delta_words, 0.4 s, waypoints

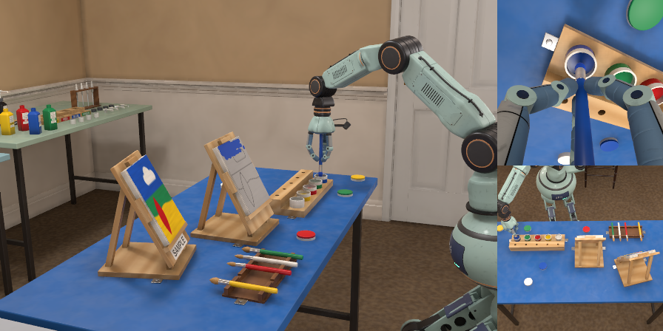R 248 499 2013, -2 100 -6, -44 -6 -90, 9, tips 0 -11 146, 12 6 146, -11 6 146. Base. Camera 608, 0 25 97, 100 1 0

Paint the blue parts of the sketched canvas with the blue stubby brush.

R down 5 tipaway 1 close 9t500510495i486492492m514491491 B500500500
